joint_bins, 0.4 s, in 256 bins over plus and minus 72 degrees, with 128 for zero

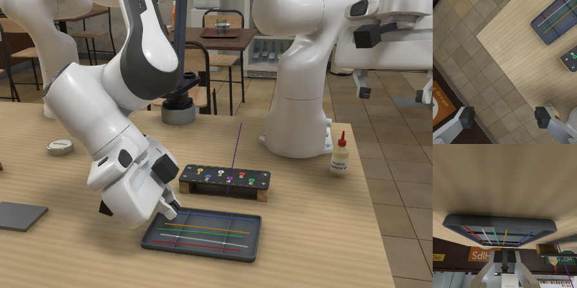R joints 67 51 -18 93 84 38 64, 475 230 44, -12 60 -79, -97 -24 -4, 6. L joints -51 -40 18 172 42 36 83, 338 549 245, 36 0 -93, -47 -87 -18, 80. Camera 973 519 431, -84 -34 -42, -38 93 -1

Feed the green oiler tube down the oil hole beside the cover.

128 129 128 127 128 128 134 26 128 128 128 128 128 128 128 255
